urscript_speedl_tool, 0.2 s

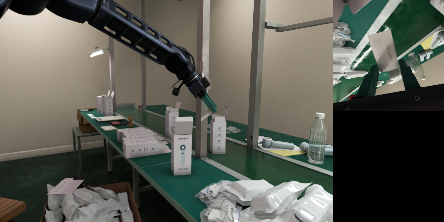R 176 125 888, 61 79 -2, 17 -11 98, 40. Camera 382, 0 15 99, 100 0 0

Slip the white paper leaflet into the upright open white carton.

speedl(in_tool([0.114, 0.046, -0.114, -0.19, -0.39, -0.38]), a=5)
rq_move(162)
